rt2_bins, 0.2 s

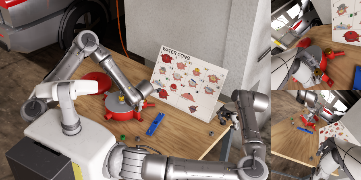R 613 -401 174, 0 1 -100, 39 92 1, 24, tips 15 23 122, 17 78 124, 7 47 80, -11 44 72. L 604 75 82, 0 0 -100, -51 -86 0, 20, tips 15 -31 134, 26 -67 136, 7 -68 135, -11 -44 69. Base. Camera -535 -661 1273, 66 43 -62, 52 -85 -3

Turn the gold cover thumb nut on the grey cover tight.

0 128 128 128 128 128 128 196 128 128 128 128 128 128 128 128 128 128 128 128 128 128 128 128 128 107 244 128 126 128 128 130 127 127 130 127 128 128 127 128 128 128
